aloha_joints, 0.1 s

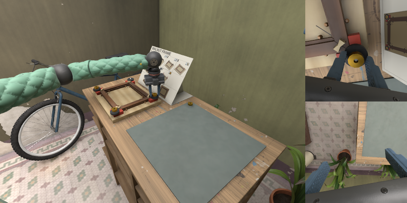R joints 126 61 -92 99 -67 115 -137, 678 -419 482, 0 0 -100, 0 100 0, 110. L joints 80 35 -76 87 -99 97 101, 884 167 72, 0 0 -100, 78 -63 0, 38. Torso joints 613. Base. Camera 284 -330 519, 64 55 -54, 64 -77 -3
[1.395, 0.616, -1.331, 1.519, -1.731, 1.689, 1.766, 0.35, 2.191, 1.059, -1.612, 1.725, -1.176, 2.002, -2.395, 1.00, 0.613, 0.000, 0.000, 0.000]

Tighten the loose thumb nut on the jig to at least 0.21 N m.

[1.378, 0.613, -1.306, 1.519, -1.746, 1.706, 2.249, 0.35, 2.191, 1.059, -1.612, 1.725, -1.176, 2.003, -2.395, 1.00, 0.613, 0.000, 0.000, 0.000]
